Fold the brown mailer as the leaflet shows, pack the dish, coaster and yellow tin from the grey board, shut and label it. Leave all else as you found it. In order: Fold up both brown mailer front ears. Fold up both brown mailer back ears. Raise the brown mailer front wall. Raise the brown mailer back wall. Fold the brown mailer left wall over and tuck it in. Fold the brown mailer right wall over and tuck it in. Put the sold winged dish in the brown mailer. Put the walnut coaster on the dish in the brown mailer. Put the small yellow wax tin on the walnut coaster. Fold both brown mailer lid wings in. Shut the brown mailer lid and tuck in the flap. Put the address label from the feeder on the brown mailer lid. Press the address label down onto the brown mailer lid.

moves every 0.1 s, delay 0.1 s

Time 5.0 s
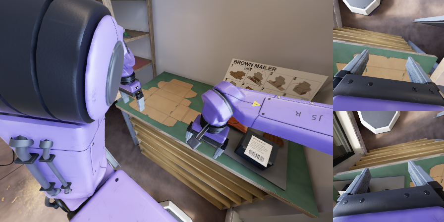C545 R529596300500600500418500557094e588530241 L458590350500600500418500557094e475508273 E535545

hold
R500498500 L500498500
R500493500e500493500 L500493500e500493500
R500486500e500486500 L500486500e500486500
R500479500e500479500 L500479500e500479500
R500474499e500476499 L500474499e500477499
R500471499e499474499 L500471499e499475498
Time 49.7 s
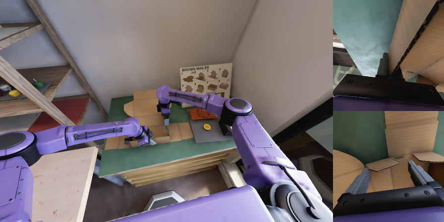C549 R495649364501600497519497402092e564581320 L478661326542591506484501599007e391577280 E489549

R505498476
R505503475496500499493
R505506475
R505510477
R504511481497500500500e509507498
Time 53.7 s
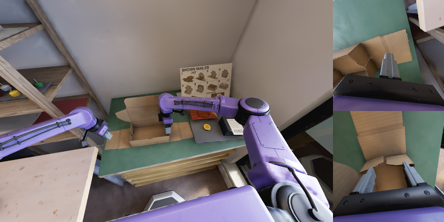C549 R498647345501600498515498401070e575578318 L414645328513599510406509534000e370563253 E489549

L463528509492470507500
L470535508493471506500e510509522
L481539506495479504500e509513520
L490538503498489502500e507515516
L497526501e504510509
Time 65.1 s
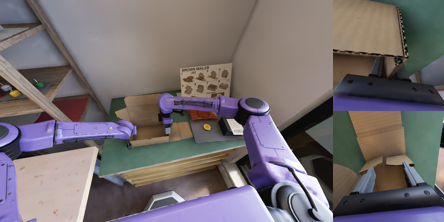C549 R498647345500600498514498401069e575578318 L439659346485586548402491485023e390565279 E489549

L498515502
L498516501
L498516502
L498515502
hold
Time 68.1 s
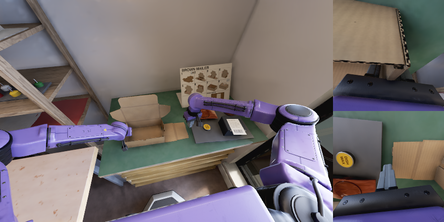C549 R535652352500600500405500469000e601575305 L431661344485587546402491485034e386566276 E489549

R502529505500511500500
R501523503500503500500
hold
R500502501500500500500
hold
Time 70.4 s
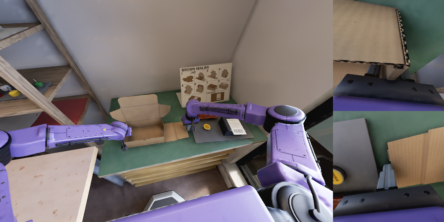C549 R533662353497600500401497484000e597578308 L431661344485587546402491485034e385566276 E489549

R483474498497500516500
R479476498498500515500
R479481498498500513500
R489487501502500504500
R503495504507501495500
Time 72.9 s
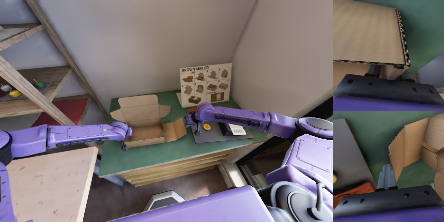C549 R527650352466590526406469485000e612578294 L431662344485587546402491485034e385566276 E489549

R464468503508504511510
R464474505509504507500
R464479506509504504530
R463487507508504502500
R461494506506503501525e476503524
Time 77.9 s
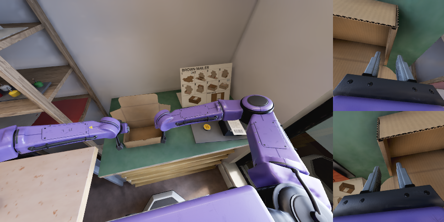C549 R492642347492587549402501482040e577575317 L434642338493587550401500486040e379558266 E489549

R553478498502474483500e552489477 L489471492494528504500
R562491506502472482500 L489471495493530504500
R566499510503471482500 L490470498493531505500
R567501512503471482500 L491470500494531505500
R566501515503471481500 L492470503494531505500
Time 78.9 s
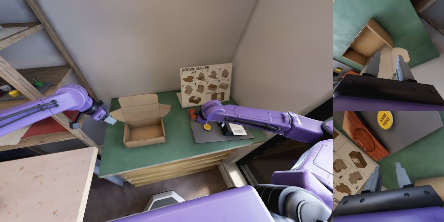C549 R546635356494585552463546420037e618572286 L426614337517595526430494571040e372553251 E489549

R553527521503471481500 L497486523494530505500
R547534519503473483500 L497490528494530504500
R531527512502482488500 L498493531494530504500
L499495530494528504500
L499497521497519503500
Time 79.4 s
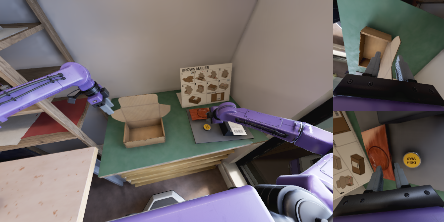C549 R567646364495585553508553416030e623575276 L425608349519598507472499596040e381551265 E489549

R499500499 L499499509499509502500
hold
hold
hold
hold
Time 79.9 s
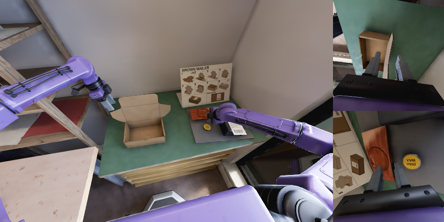C549 R567646364495585553508553416030e624575276 L425607352517598502485500599040e387551272 E489549

hold
hold
R500499499
hold
hold
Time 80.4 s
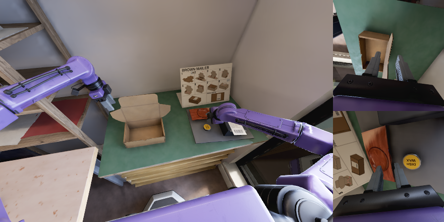C549 R567646364495585553508553416030e624575276 L425607352517598502484500599040e387551272 E489549

hold
R499515510
R499529520e489505521
R499536523
R499530519
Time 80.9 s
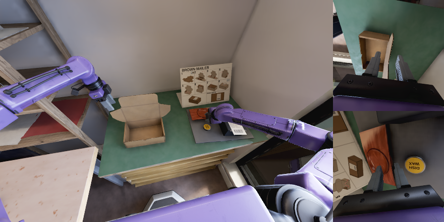C549 R567652369495585553508553416030e622575280 L425607352517599503484500599040e387551272 E489549

R499517511
L500499499
R500501500
hold
R500501500500499500476
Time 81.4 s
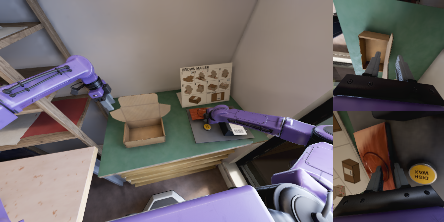C549 R567657373495585553508553416030e619577285 L425606352517599503484500599040e387551272 E489549

hold
hold
hold
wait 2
R500486499
R500470499
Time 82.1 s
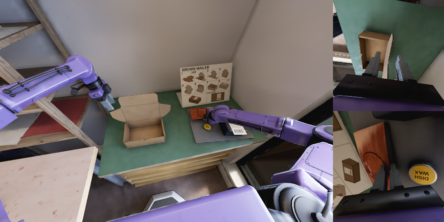C549 R567658372495584554509554416013e619577285 L425606352517598503484500599040e387551272 E489549

R500453500
R498445499500499500500
R491443493500498500500
R481450484
R468467472500498500500
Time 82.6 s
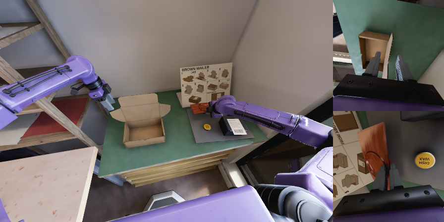C549 R566638371494585553510553416012e622573280 L425606352517599502484500599040e387551272 E489549

R458484463500498500500
R452495457500497500500
R450499456
R450500455500498500500e491499519
R449500457500498500500
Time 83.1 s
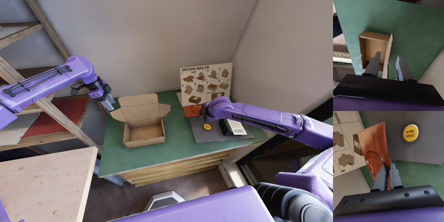C549 R548630355493584553512554416012e621572281 L425606352517599502484500599040e387551272 E489549

R447500461499498500500
R444500467499498501500
R440500477
R436501485498499500500e445488552
R435501490e436489549
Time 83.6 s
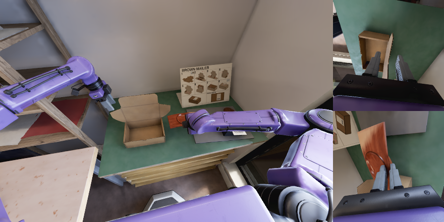C549 R523631339491585552514553416012e609569297 L425607352517599503484500599040e387551272 E489549

R434501491498499500500e435491541
R435500491498499500500e433493533
R435500491e433496526
R435500491498500501500e433497519
R435502492498500501500e435501513
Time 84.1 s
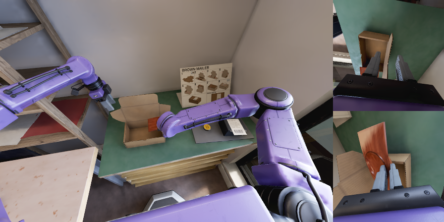C549 R493632334493587549515550415012e579565316 L425607352517599503484500599040e387551272 E489549

R436507495e435505507 Le499504500
R440512497498499500500e442510503
R459510499
R481504500
hold
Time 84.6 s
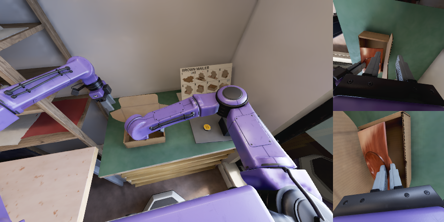C549 R466635332493588546516547413012e551568319 L425608352517598503484500599040e387552272 E489549

hold
hold
hold
hold
R500518503497501499500
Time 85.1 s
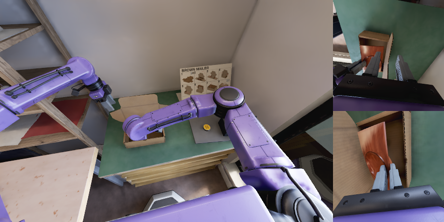C549 R465636332492588546516547413012e549568319 L425608352517599503484500599040e387552272 E489549

R501535505493501499500e499523501
R501546506490500499500e498530501 Le500503500
R500543507489500499500e499528500
R500532505490500499500e497522499
R499522501490500499500
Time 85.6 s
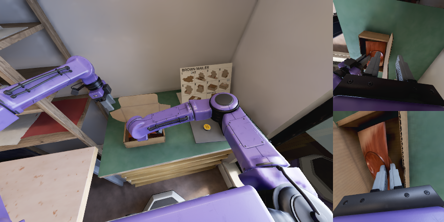C549 R465649334494593536516537408012e549576319 L425607352517599502484500599040e387552272 E489549

R499514499490500499500
R501516498488499498500
R501516501487500497500
R500515503487500497500
R500511503
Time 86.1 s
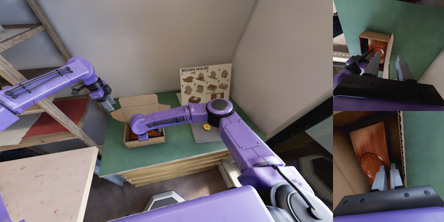C548 R464657335496597522517523404014e547582320 L425607353517599503484500599040e387553273 E489549

R501507501495500499510
R501504499498500500506
hold
R500499499499500500500
hold
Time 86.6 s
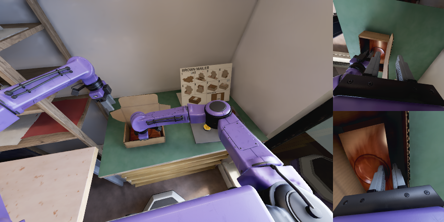C549 R465660335497599515517515403021e547583319 L425607352517599502484500599040e387552272 E489549

hold
hold
L500500500
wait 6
R501485498
R501469497500501500500e506486502
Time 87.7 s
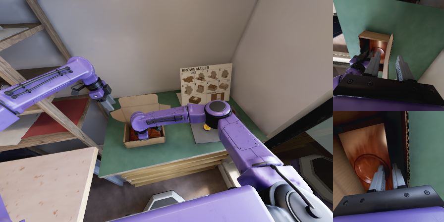C549 R465659334498599514517514402021e547583319 L425608352517598502484500599040e387552272 E489549

R503452495500507501500e509474503
R508447494501513502500e514469503 Le500502500
R524454499501518503500e528469502
R541468506501519504500e545476500
R556484513500519504500e556485497
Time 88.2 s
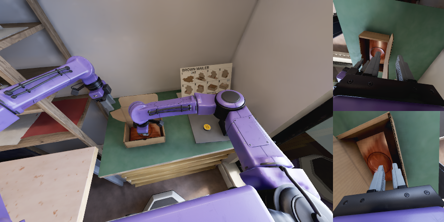C549 R470639333497599516500516401021e553572320 L425607352517598503484500599040e387552272 E489549

R562492516500518503500e560492493
R564496518500518503500e559497489
R563497518500518503500e557499485
R563498518500518503500e555501481
R563498518501518503506e553502477
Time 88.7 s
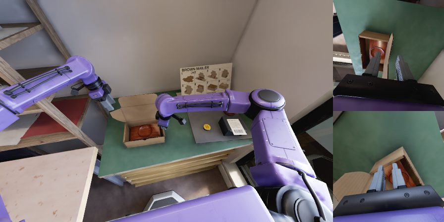C549 R497635341495598518471516405021e579568316 L425607352517599502484500599040e387553272 E489549

R563499519501518503500e549501474
R563500521501518503509e545503472
R563501522500518503500e542505470
R562500523500518503509e537505470
R561501524501518503500e532507471
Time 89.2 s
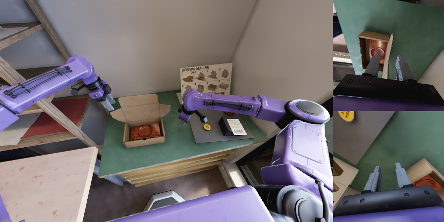C549 R526634350495598520445514418045e602569304 L425607352517598503484500599040e387552272 E489549

R560501524501517502508
R561501524501517502500
R561501524501517503509
R560501524501518503500
R560501524501518503509
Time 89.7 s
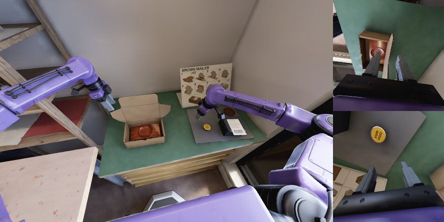C549 R554635361496597523424512436062e615572291 L425608352517598502484500599040e387553272 E489549

R560500524501518503500
R561500524501517503509
R561501524501517503500e507505490
R560501524501517503508
R560501523501518503500
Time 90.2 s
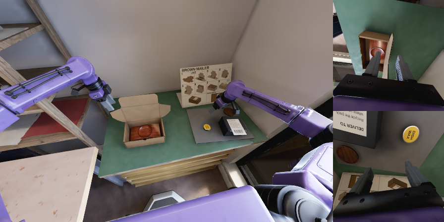C549 R582635372497597525409508460088e620572284 L425607352517598503484500599040e387552272 E489549

R560501524501518503506
R558508523501518503500
R556516523502518503500
R552528521502518503500
R546534518502517503500
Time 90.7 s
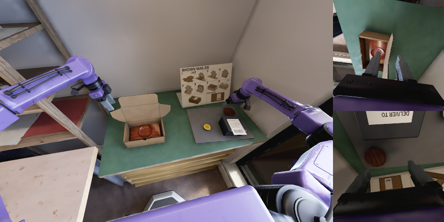C549 R609639383499596526401503487094e619573285 L425607352517598503484500599040e387552272 E489549

R529527512501512502500
hold
R501502502
hold
hold
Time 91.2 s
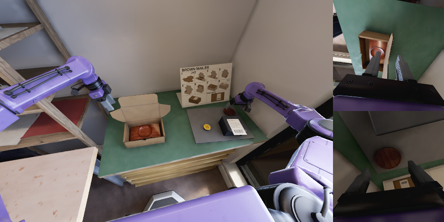C549 R619647387500596527400500501094e615575290 L425607352517599503484500599040e387552272 E489549

R500518505e494509506
R500534510
R499542511
R499534510
R499520506
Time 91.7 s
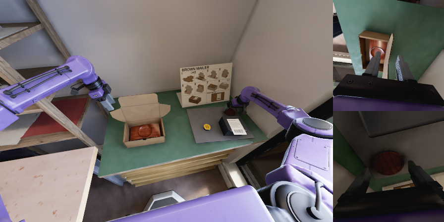C549 R619658390500596527400500501094e612579294 L425607352517599503484500599040e387552272 E489549

R500508502
hold
hold
hold
R500500500500500500480
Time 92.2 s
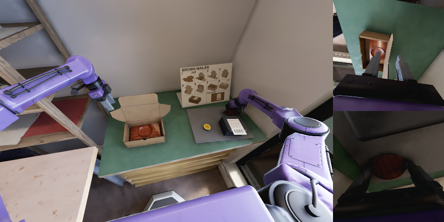C549 R619662391500596527400500501094e609581297 L425607352517599503484500599040e387552272 E489549

hold
hold
hold
hold
hold
R497481499
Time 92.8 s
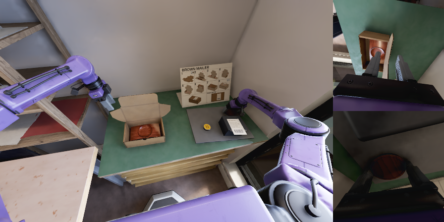C549 R619662391500596527400500501084e609581297 L425607352517599503484500599040e387552272 E489549

R494462498
R487446495500499500500
R479444491500498500500
R469449487e515486482
R461459484499498500500e512491483
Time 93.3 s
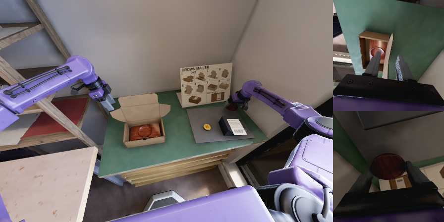C549 R613643389500596528400501499084e614575292 L425607352517598502484500599040e387552272 E489549

R452474480499498500500e509495486
R446487478499498500500e507497489
R442495476500498500500
R442498476499498500500
R441500476499498501500
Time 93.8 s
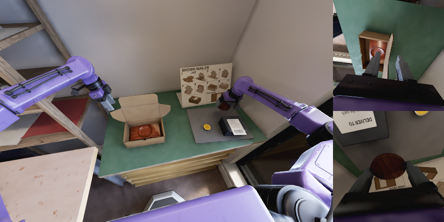C549 R591634379500596528400501497084e619573285 L425607352517599502484500599040e387553272 E489549

R441500476499498501500
R441501475500498500500
R441500475500498500500
R441500475500498500500e490500515
R441500476499497501500
